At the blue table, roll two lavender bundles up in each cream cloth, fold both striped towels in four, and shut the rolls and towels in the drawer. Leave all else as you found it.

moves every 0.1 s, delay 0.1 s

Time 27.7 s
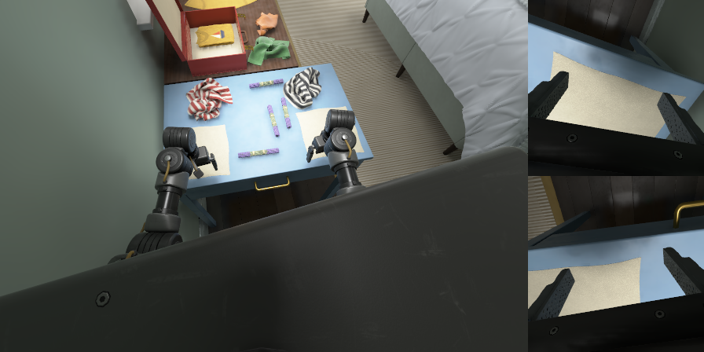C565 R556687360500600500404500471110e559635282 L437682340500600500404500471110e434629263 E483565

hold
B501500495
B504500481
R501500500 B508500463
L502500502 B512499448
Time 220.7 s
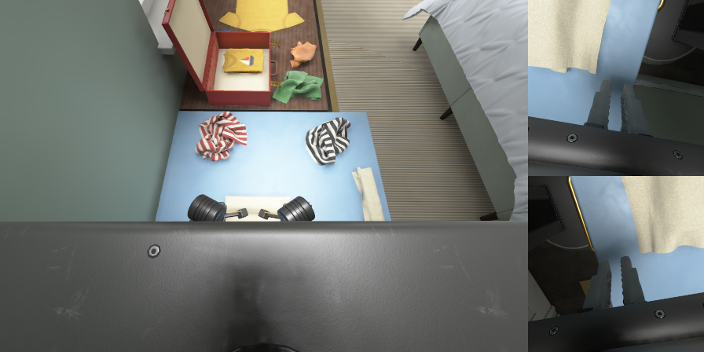C566 R517687286500600501500499600014e578636241 L460686288500600500495500400014e415635225 E500566

R491500514500500500521 L480492529501512501500
R489500514 L482492529501512501500
R487501514500500500506 L483493528501513501500
R485501515 L485494526501515501500
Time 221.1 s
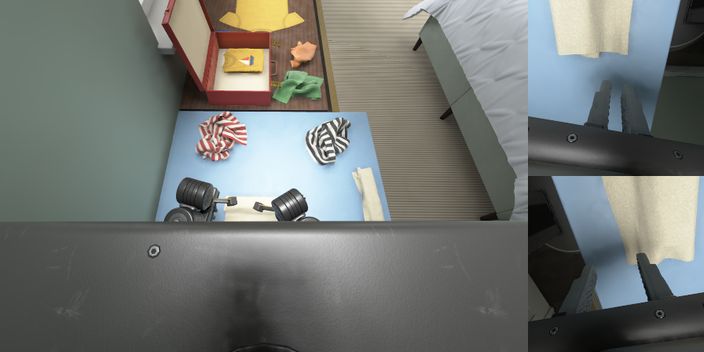C566 R512687293500600500500500600056e571637245 L451682301500600500475500403014e422637231 E500566

R483502517500500500507 L486494526502517502504
R481503518 L488494525502517503500
R480503518500500500506 L489494525502517503506
R480503518 L489495524502516503500
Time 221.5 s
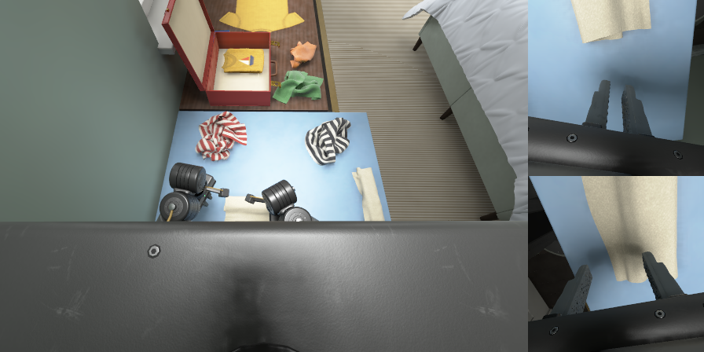C566 R506688299500600500500500600063e564638249 L447680311498600503456501410018e423637237 E500566

R481504518500500500507 L489494524503516503500
R480504519 L489494525503517503500
R480503518500500500506 L490495524502517502504
R480502518 L490495525502517502500
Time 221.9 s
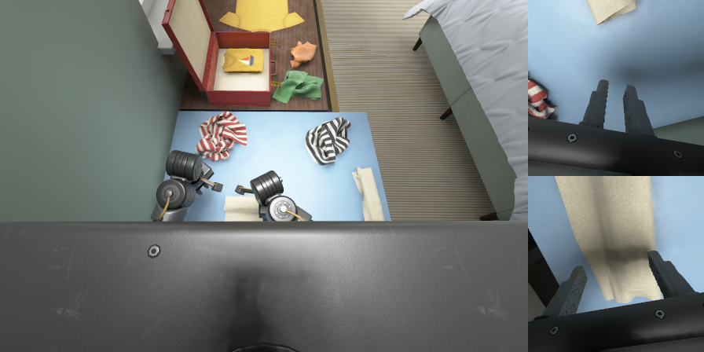C566 R498690306500600500500500600076e554637255 L442678321495600507436502423020e424638244 E500566

R485502514 L490495524502516502500
R492501507 L490494525503516503500
L490494524503516503504
L489493524503517503500
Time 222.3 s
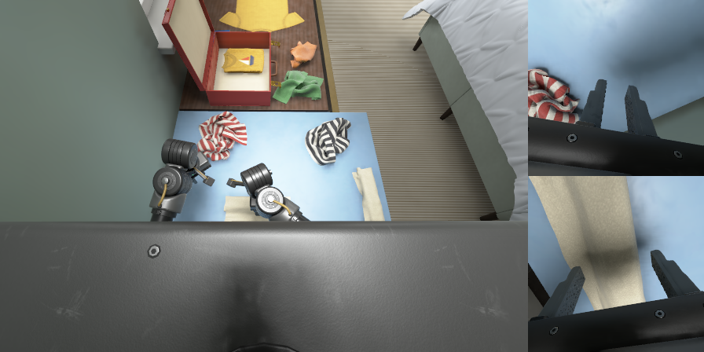C566 R492691312500600500501500600082e547635259 L438676331494599511420502440024e426637250 E500566

L490494524502517502500
L490495525502517502500
L492496520502513502500
hold
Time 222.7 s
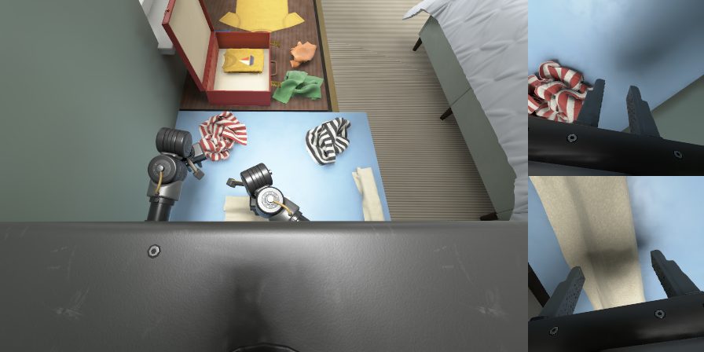C566 R492691312500600500501500600082e547635259 L433673342494599516407500464028e428636259 E500566

hold
L500499499500500500500
hold
hold
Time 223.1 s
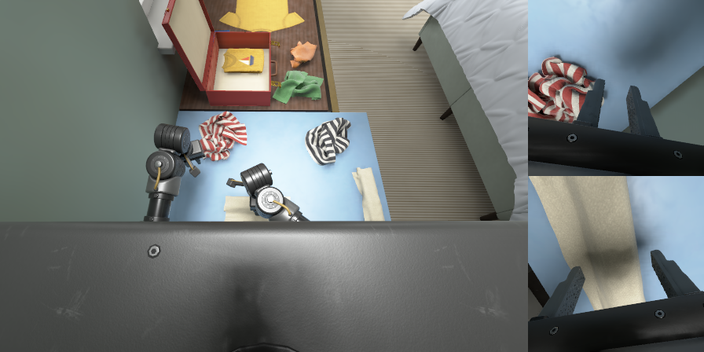C566 R492691312500600500501500600082e547635259 L433673343494598517406500467028e428636259 E500566

R500506500
R500512500
R500515500
R500514500
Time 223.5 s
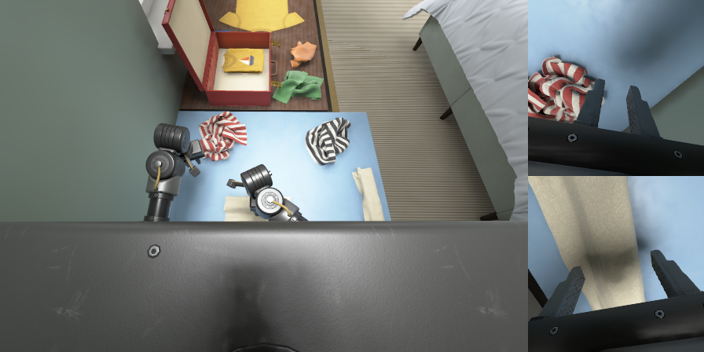C566 R492693311500600500501500600082e546635258 L433673343494598516406500467028e428636259 E500566

R500515500
R500514500
R500509500
hold
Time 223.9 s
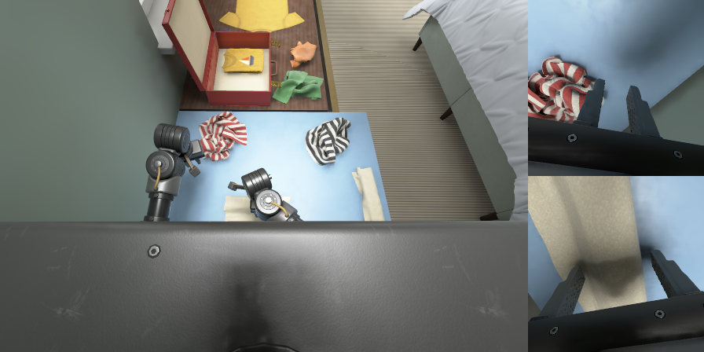C566 R492700312500600500501500600082e544635256 L433673343494598516406500467028e428636259 E500566

hold
R500499500501500500497
hold
R500500500
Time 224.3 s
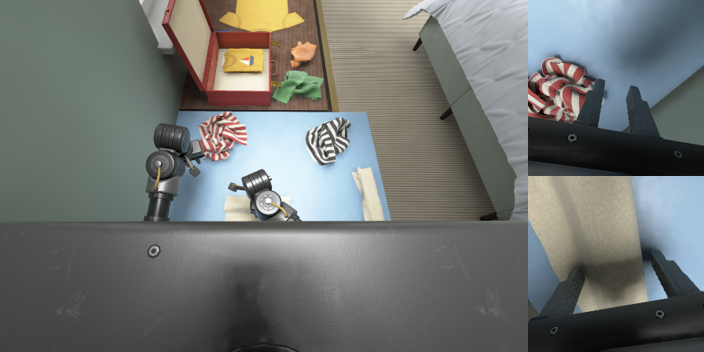C566 R492700312500600501501499600082e544635256 L433673343494598516406500467028e428636259 E500566

R500500500500500500497
hold
R500500500500500500497
hold
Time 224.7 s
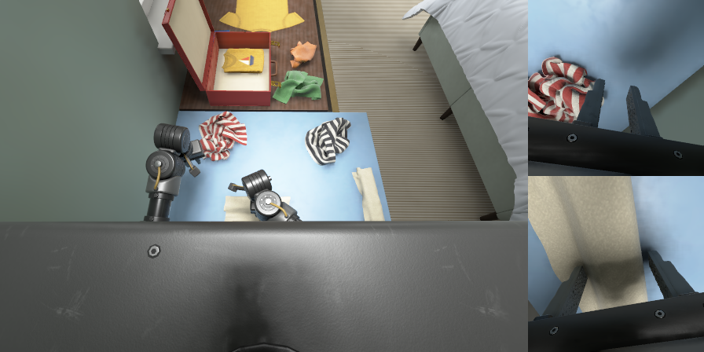C566 R492700312500600501501499600073e544635256 L433673343494598516406500467028e428636259 E500566

R500500500500500500497
hold
R500500500500500500497
hold
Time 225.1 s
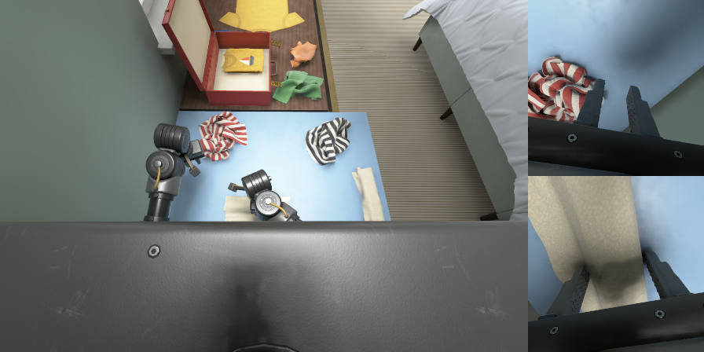C566 R492700312500600501501499600067e544635256 L433673343494598516406500467028e428636259 E500566

R500500500500500500497
hold
R500499500500500500497
hold
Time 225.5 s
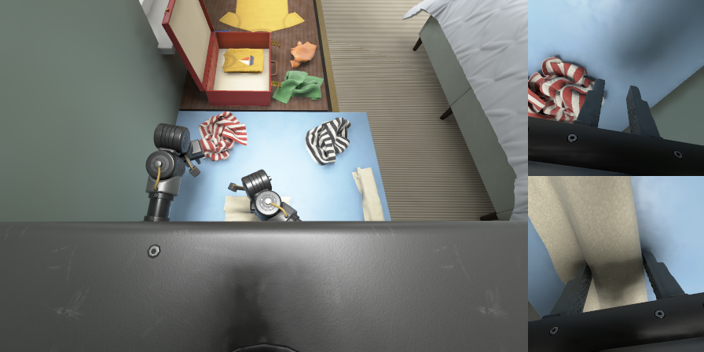C566 R492700312500600501501499600061e544635256 L433673343494598516406500467028e428636259 E500566

R500500500500500500497
hold
R500500500500500500497
hold
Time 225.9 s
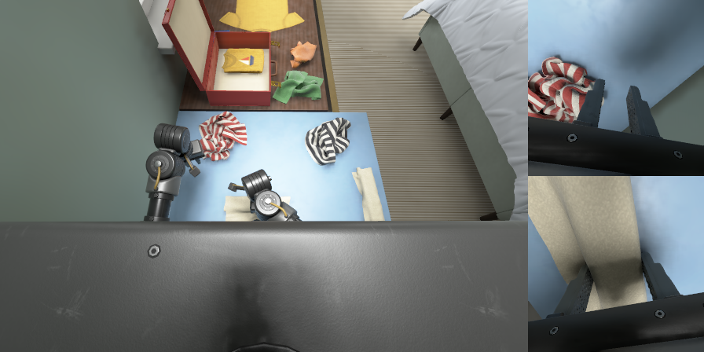C566 R492700312500600501501499600055e544635257 L433673343494598516406500467028e428636259 E500566

hold
R501500499500500500497
hold
R500500500500500500497
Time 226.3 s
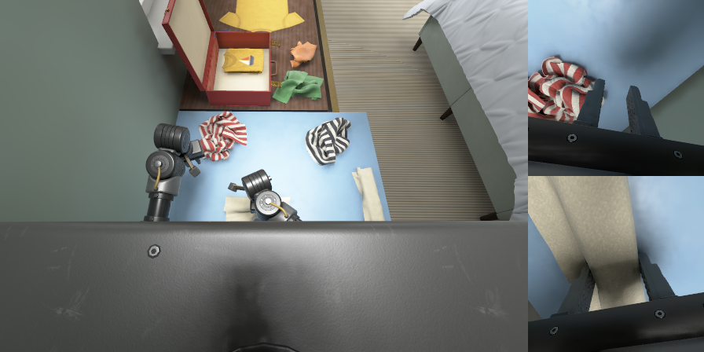C566 R492700312500600501501499600052e544635256 L433673343494598516406500467028e428636259 E500566

hold
hold
hold
hold
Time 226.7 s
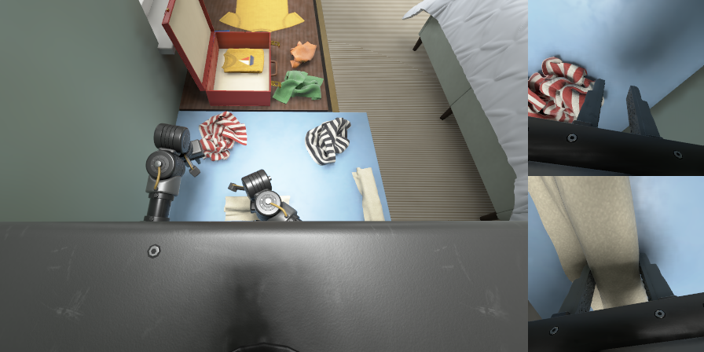C566 R492700312500600501501499600051e544635257 L433673343494598516406500467028e428636259 E500566

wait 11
R504495502503500501500
R508490505506500501500
R511487506508500500500
R511487506508500500500
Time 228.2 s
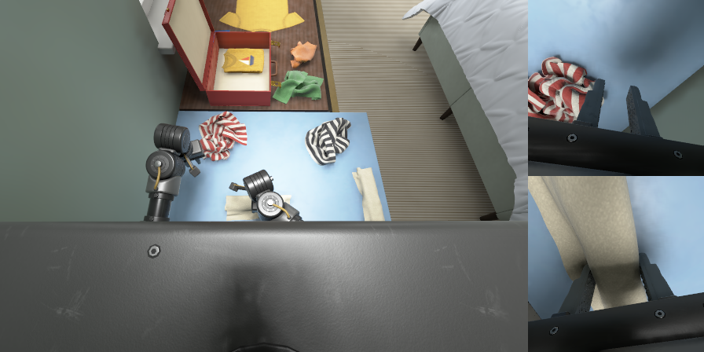C566 R494697313500600506501494600051e550636257 L433673343494598516406500467028e428636259 E500566

R511488506508500500500
R511488508509500500500
R514489510510500499500
R519491511511500500500
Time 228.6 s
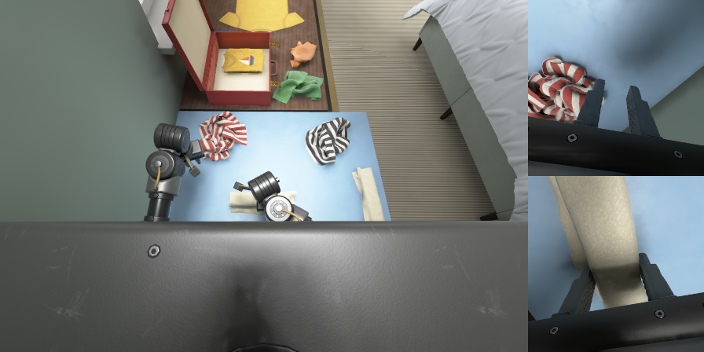C566 R498692316500598518501482598050e560636260 L433673343494598516406500467028e428636259 E500566

R522493512512500500500
R522493512512500500500
R522492513512500500500e537491522
R520492512512500500500
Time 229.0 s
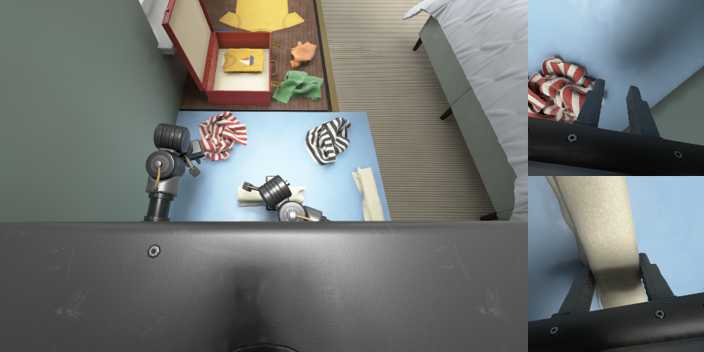C566 R507689321500594535501465594050e574634267 L433673343494598517406500467028e428636259 E500566

R521493512512500500500
R521493512512500500500
R521492512512500500500
R520492511511500500500
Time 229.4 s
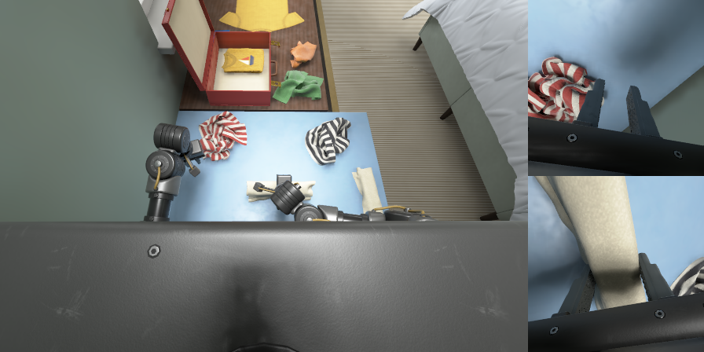C566 R514686325500587548500452587051e584629276 L433673343494598516406500467028e428636259 E500566

R513495507507500500500
hold
hold
R500500499
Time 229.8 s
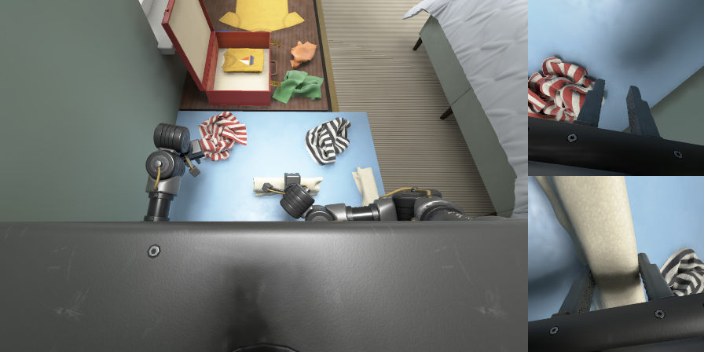C566 R520684328500582558501442582051e589623285 L433673343494598516406500467028e428636259 E500566

hold
hold
hold
hold
